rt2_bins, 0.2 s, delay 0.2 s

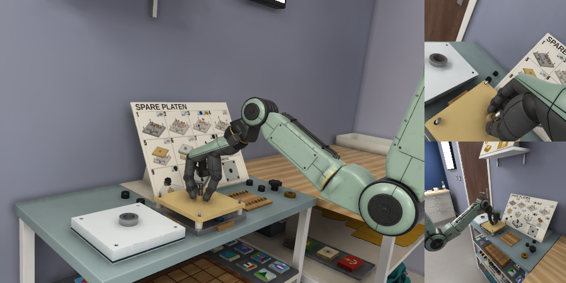R 586 104 64, 2 2 -100, 95 31 3, 13, tips 19 38 149, 31 70 150, 8 70 150, -14 52 68. Base. Camera -92 691 377, 73 -66 -19, -65 -75 9

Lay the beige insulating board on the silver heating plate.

0 128 128 128 128 128 128 210 128 125 128 128 131 128 128 131 128 128 128 128 128 128 128
